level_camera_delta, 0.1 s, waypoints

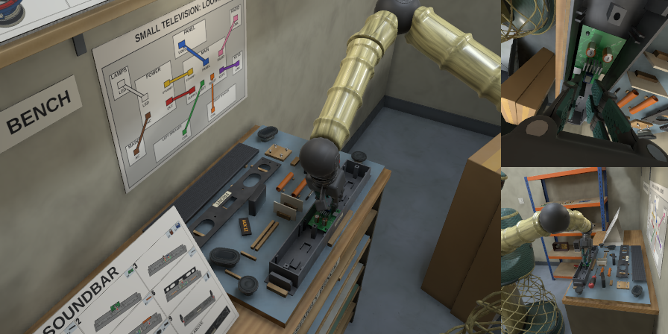R 206 814 885, 26 89 38, -85 2 53, 19. Base. Camera 897, 0 62 78, 100 1 0

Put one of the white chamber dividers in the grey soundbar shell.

R499485500500501501500 B500500500
